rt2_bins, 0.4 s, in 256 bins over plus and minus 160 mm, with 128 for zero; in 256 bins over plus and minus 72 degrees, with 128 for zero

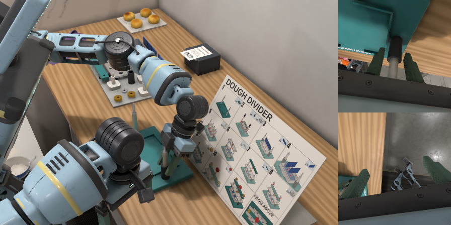R 468 -363 1058, 0 0 -100, -64 -77 0, 110. L 540 -45 883, -37 -22 -90, 50 -86 0, 39. Base. Camera 577 -953 1789, -2 79 -61, 100 2 -1

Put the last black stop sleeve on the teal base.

0 128 128 128 128 128 128 0 128 128 192 128 128 128 165 128 128 128
